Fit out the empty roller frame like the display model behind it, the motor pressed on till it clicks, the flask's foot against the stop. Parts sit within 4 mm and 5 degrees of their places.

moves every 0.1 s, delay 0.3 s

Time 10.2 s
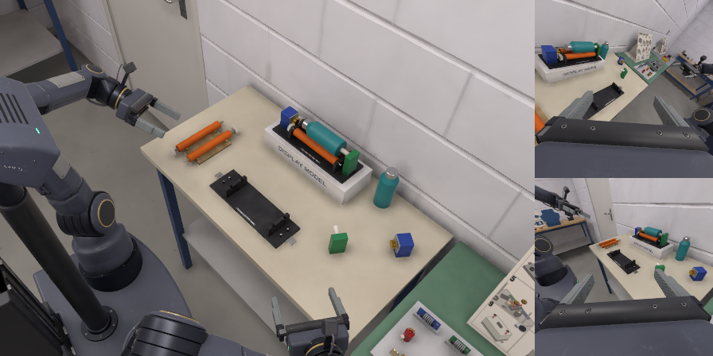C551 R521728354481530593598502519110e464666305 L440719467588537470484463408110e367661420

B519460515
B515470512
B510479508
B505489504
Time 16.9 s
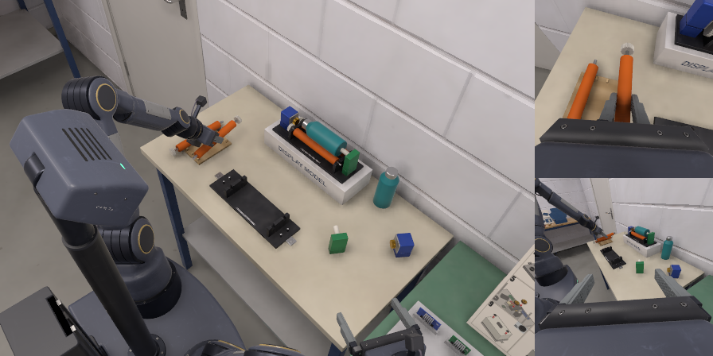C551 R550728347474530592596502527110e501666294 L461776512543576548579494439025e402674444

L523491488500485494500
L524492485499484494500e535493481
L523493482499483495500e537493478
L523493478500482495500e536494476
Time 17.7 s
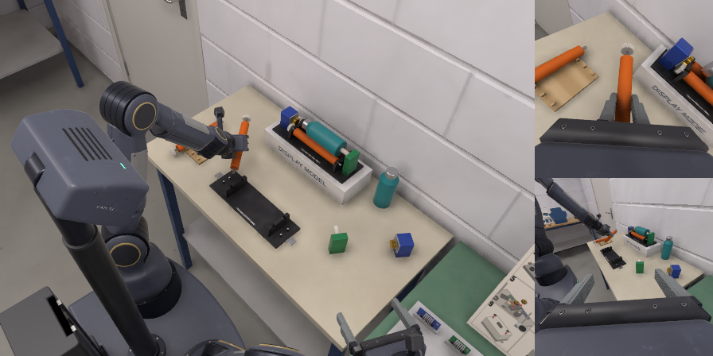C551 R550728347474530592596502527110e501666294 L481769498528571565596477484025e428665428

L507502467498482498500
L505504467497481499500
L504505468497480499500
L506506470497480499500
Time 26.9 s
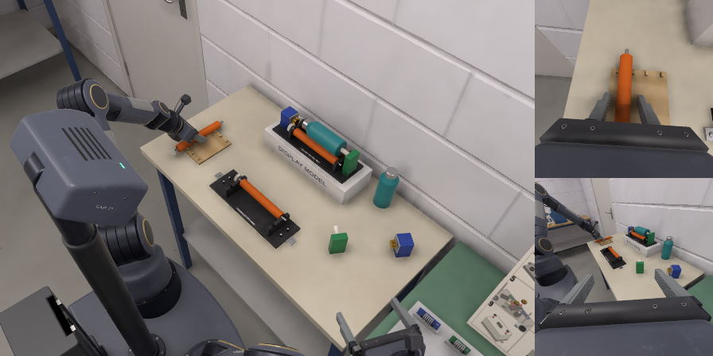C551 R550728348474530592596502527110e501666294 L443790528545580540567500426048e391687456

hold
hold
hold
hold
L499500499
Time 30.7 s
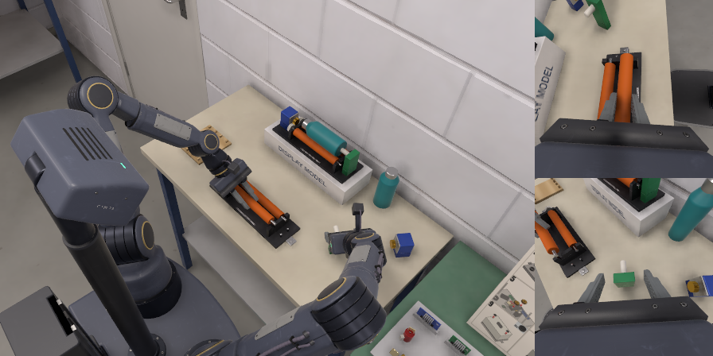C551 R550771419490574567599500515070e531678324 L489780450556577470429526435025e398684455

hold
L499501499
L499503500
L499504500501500500500
L500504499
R500500499 L500504498
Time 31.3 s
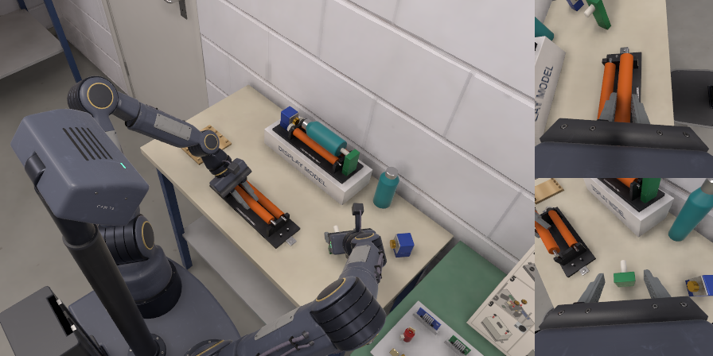C551 R549771419490574567599500515070e531678324 L489780450556577470429526435025e398684455

L499504499
L499505500
L499505499
L500504499
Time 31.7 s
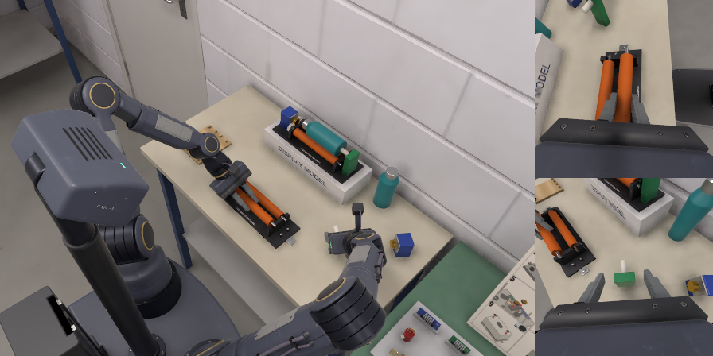C551 R550771419490574567599500515070e531678324 L489783450556578470429526435025e399685457

L499504499
L499504500
L499503499
hold
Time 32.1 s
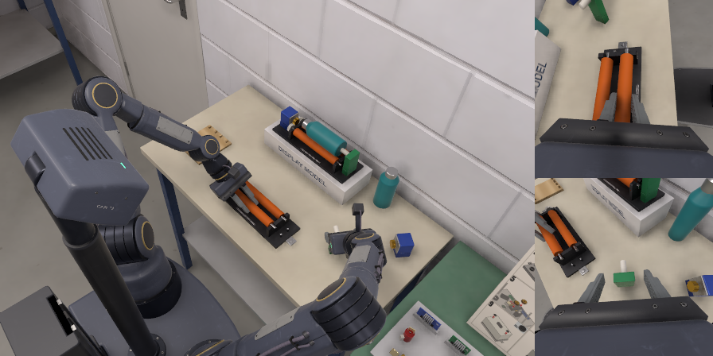C551 R550771419490574567599500515070e531678324 L489785450556578470429526435025e399686458

hold
hold
L500500499500500500514
L500500499500500500509
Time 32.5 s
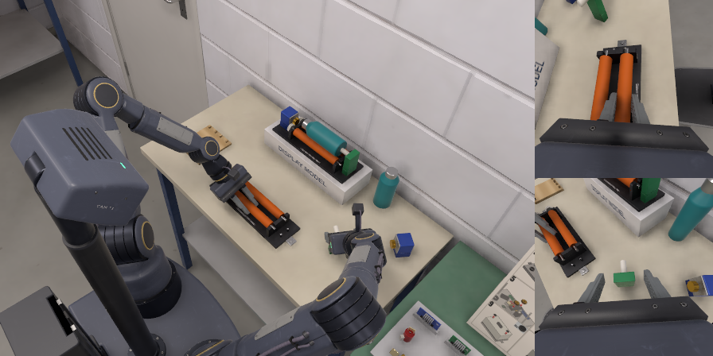C551 R550771419490574567599500515070e531678324 L489787451556577470429526435025e399688459

hold
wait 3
R499504500 L497494499
R499513502 L494485499
R498521504500499500500 L494477502500499500500
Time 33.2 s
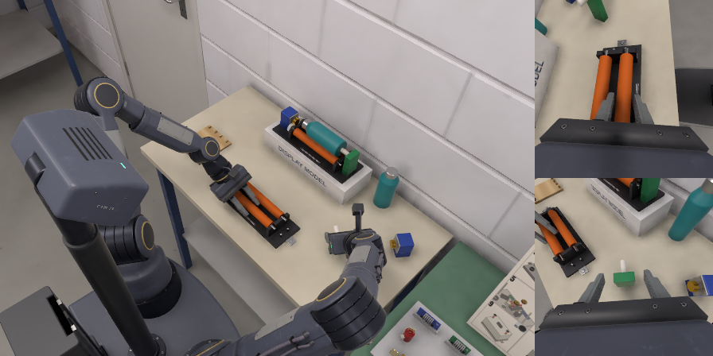C551 R550771419490574567599500515070e531678324 L489787450556577470429526435034e400688459

R498524506 L495472507500497500500
R499521506 L498467515499492500500
R499516504 L502462525497487500500
R499509501500500500462 L506459532496484499500
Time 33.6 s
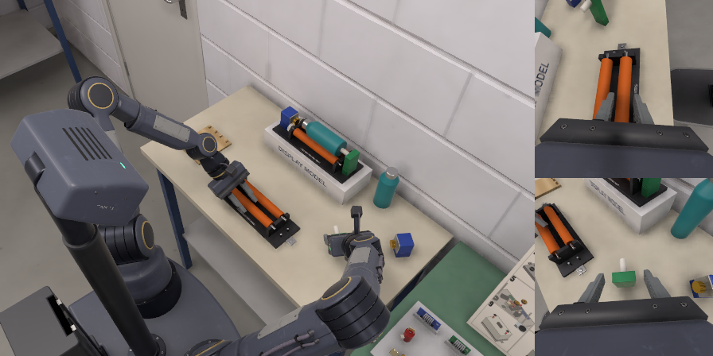C551 R549776420490574566599500515070e534681326 L487781451556577470429526434034e397684455

R499503500 L508459535497483499500e499488484
L508461535497483499500
L509460537497482499500
L509461536497483498500
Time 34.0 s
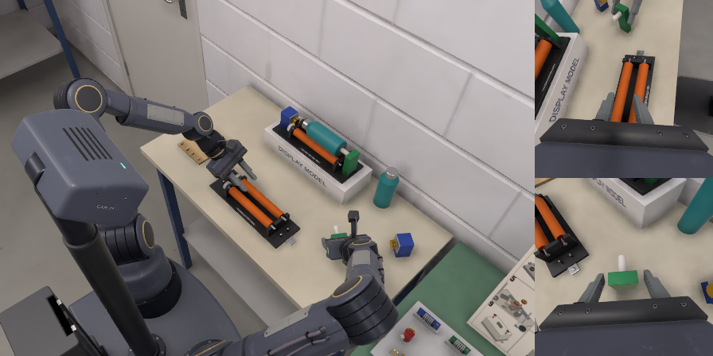C551 R549784422489574566599500516070e538686329 L488766461561576478442524422034e395676445

L509460537497483498500
L508460537497482498500
L507460536498482498500
L506464533498485498500
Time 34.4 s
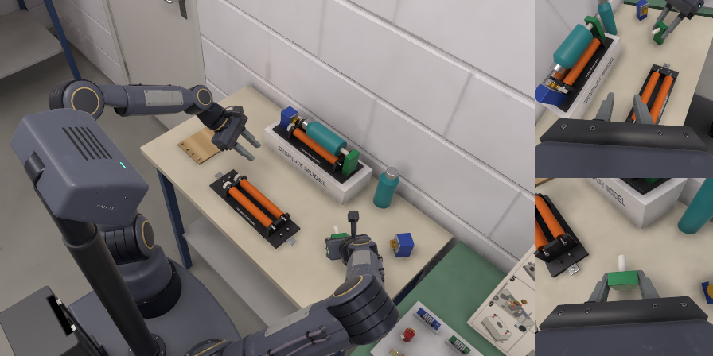C551 R549784422489574566599500516044e539686329 L492749477566574490464521409034e396672440

L505469527498489498500
L503480517499493499500
L501491507
hold
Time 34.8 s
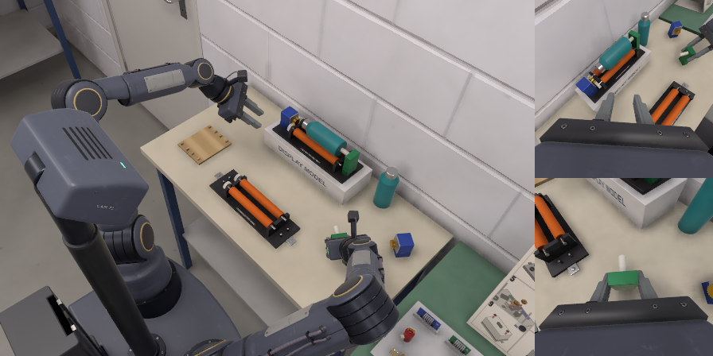C551 R549784422489574566599500516043e538686329 L495733492569573504488517402034e399671439

hold
hold
R498490500
R494481501500498500500
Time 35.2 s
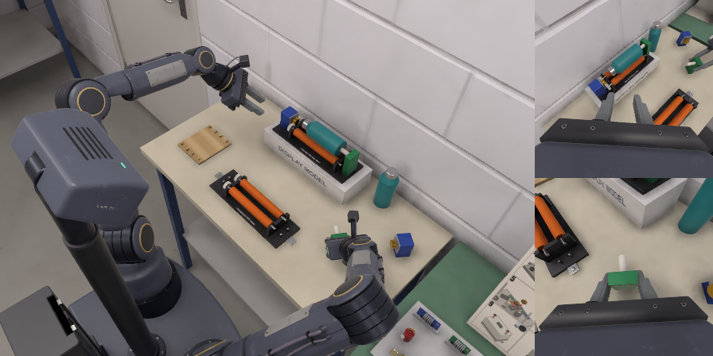C551 R549784422489574566599500516043e538686329 L496728497569572507494516401034e400671440

R483479504500492500500
R471483508500487500500
R463488511500484500500 L500499499
R460491512500483500500
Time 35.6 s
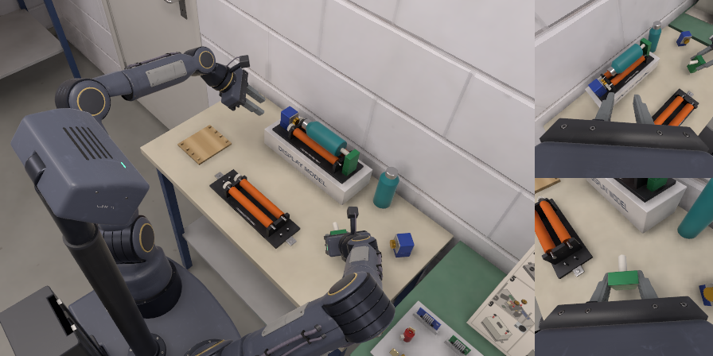C551 R547779423488574566598500518043e536684329 L496728497569572507494516401034e400671439

R459493512500482500500e500503512
R459494512501482500500
R459496512501483500500
R459498511500483500500
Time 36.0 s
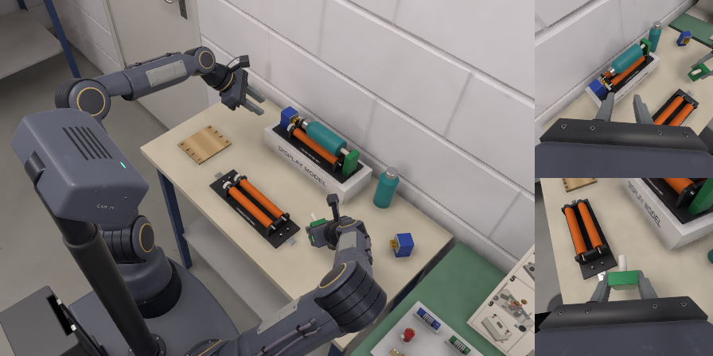C551 R532774428473575561591500541043e533681332 L496728497569572508494516401034e400671439

R467504509500486500500
R478508506500490501500
R489506502
hold
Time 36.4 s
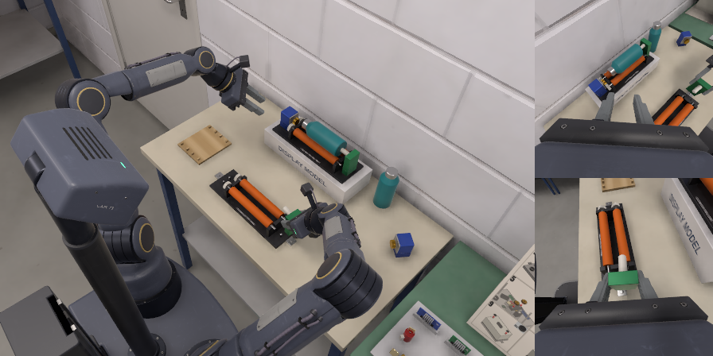C551 R514774433458575552578500563043e533683339 L496728497569572508494516401034e400671439

R500498498501500500500
hold
R500499499
hold
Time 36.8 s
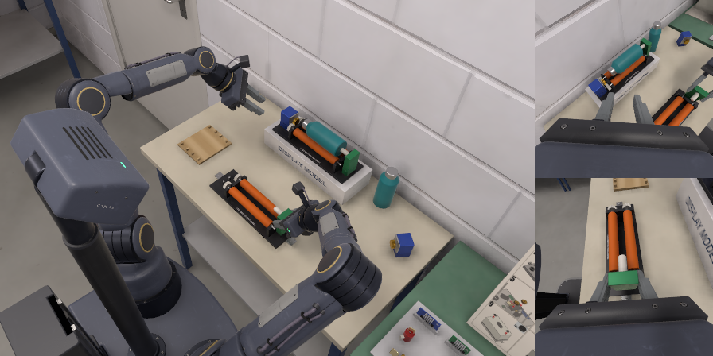C551 R510776435454574549574501567043e533685343 L496728497569572507494516401034e400671439

R500501498
R500503497
R500504498501499500500
R500503499
R500503499
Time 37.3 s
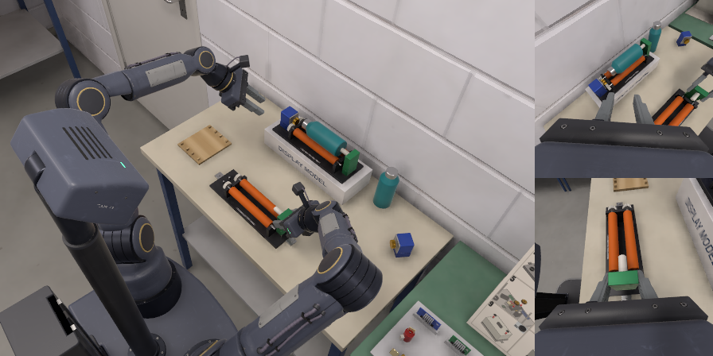C551 R510776434454574550574500568043e534686343 L496728497569572507494516401034e400671439

R500504498
R499504498
R499504499
R500504499
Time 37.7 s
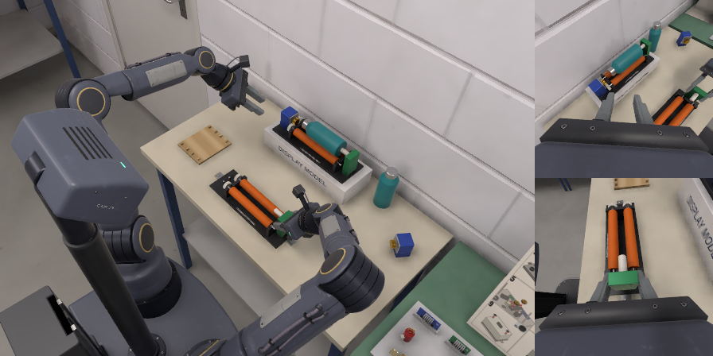C551 R511778434454574550573500568043e535687343 L496728497569572507494516401034e400671439

R500503499500500500500
R500503499
R500502499
R500501499
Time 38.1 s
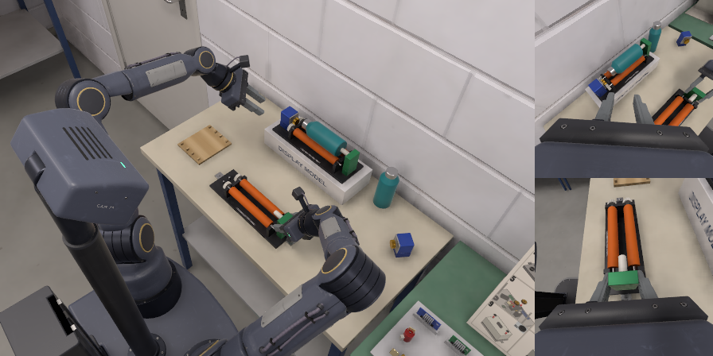C551 R511780434454574550573500568043e536688344 L496728497569572507494516401034e400671439

hold
hold
R499500499500500500516
hold
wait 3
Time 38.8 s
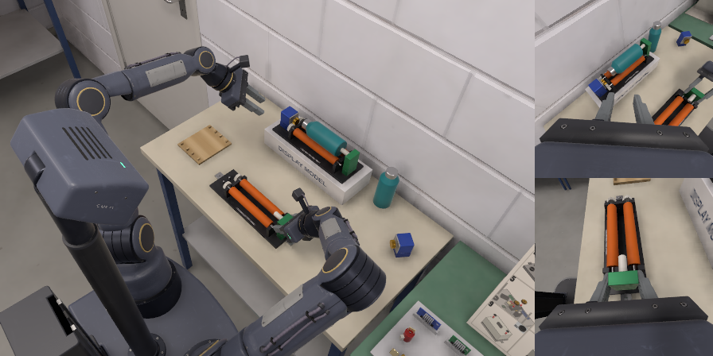C551 R511782434454574549573500568043e536689344 L496728497569572508494516401034e400671439

hold
R501494498
R502484496
R504477495
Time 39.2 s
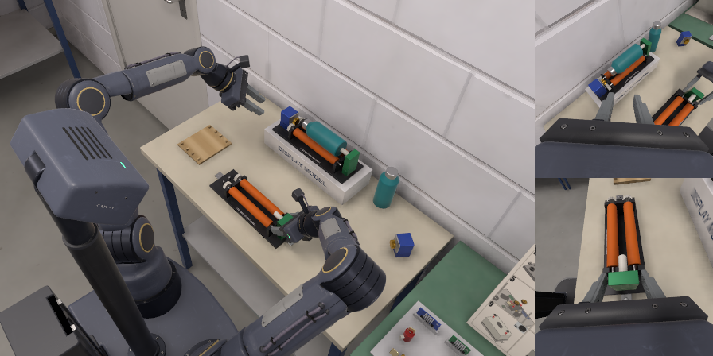C551 R510782434454574549573500568059e536689344 L496728497569572507494516401034e400671439

R504474494
R510476495501504500500
R521481496503511500500
R531487496504519501508
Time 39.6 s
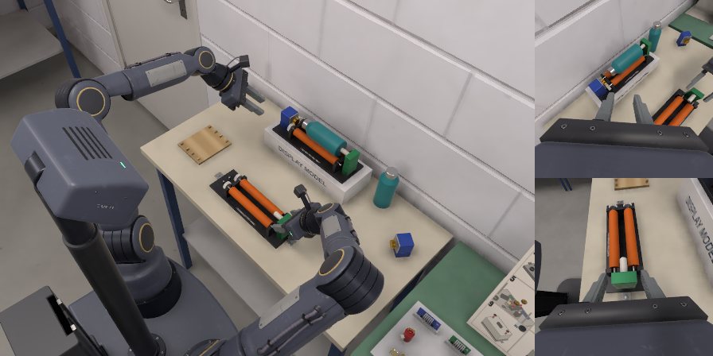C551 R512775433454574549573500568059e534686342 L496728497569572507494516401034e400671439

R536491496505523502500
R540494496505526502500
R541496495505526501500
R541497494505526501500
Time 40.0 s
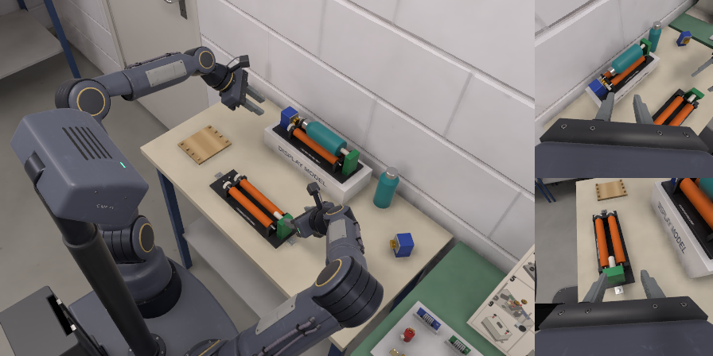C551 R522768431465571561585498552059e532681334 L496728497569572507494516401034e400671439

R541497494505526501500
R542498493504527502500
R540500492503527501500
R537500493502526501500
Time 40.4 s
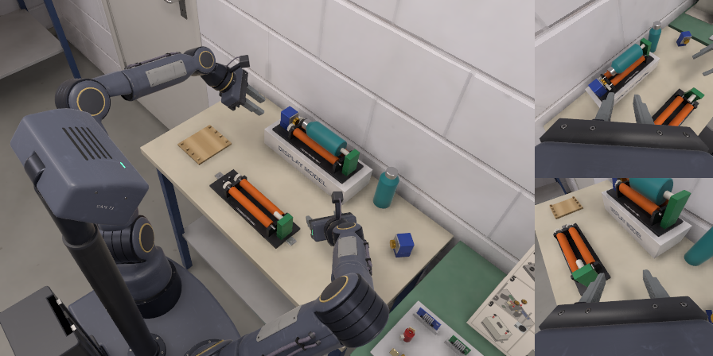C551 R539766430489566575599498516067e533680326 L496728497569572507494516401034e400671439

R537500493501527501500
R535500493500527501500e491494515
R533501493500527501500e488493521
R531502493500527501500e488494525
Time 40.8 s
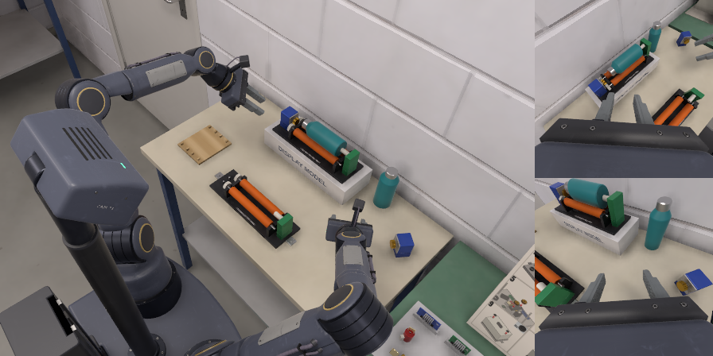C551 R557767427518563576597500477067e534681322 L496728497569572508494516401034e400671439

R530502493499527500500e489496527
R529502494499527500500
R527503494499527501500
R526503494499527501500
